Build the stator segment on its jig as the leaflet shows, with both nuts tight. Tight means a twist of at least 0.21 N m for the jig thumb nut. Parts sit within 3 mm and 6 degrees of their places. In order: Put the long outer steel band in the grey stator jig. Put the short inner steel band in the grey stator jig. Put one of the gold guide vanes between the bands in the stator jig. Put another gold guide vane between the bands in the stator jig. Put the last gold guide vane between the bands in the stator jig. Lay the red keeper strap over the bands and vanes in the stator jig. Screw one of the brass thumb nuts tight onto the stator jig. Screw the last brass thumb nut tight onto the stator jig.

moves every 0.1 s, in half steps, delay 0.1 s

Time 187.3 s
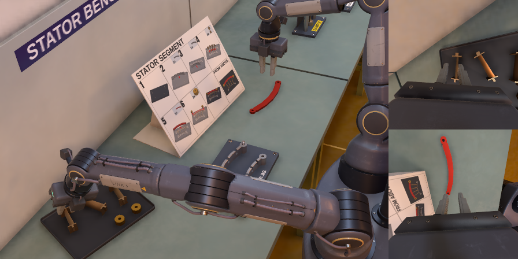C539 R548725595500600500586500449024e616645561 L399747471455587520582531548023e499687430

L503536500
L503536498
L503528498
L502518499
L503510500
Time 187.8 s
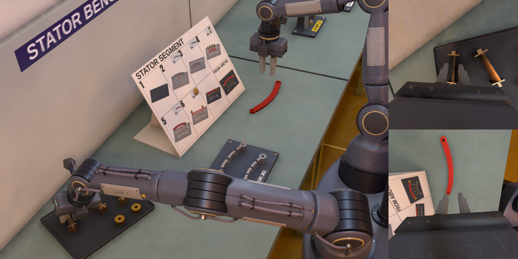C539 R548725595500600500586500449024e616645561 L399755471455587520582531548023e498690430

hold
L502498499
L502496499502500499476
hold
hold
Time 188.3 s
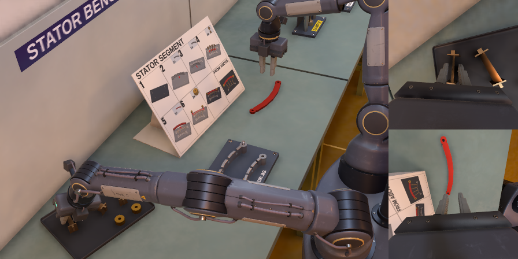C539 R548725595500600500586500449024e616645561 L399756471455587521582531549023e498690430

hold
hold
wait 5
L503498500
L506498501
hold
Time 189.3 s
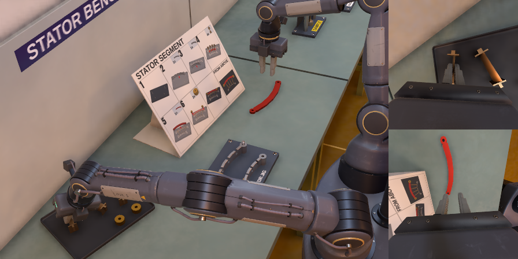C539 R548725595500600500586500449024e616645561 L400756471455587521582531549004e498690429

hold
hold
L502478499
L503452500
L512422503500496503500
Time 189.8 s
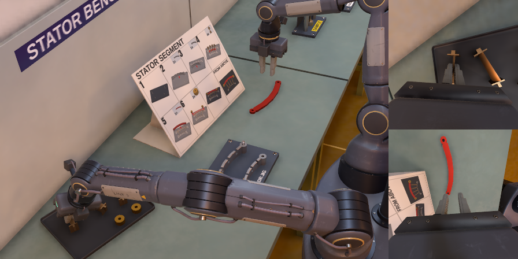C539 R548725595500600500586500449024e616645561 L400755471455587521582530548004e498689429

L527410507498490501500
L558422515500488500500e537432490
L582446522500486500500
L599470525500484500500
L604486529500484500500
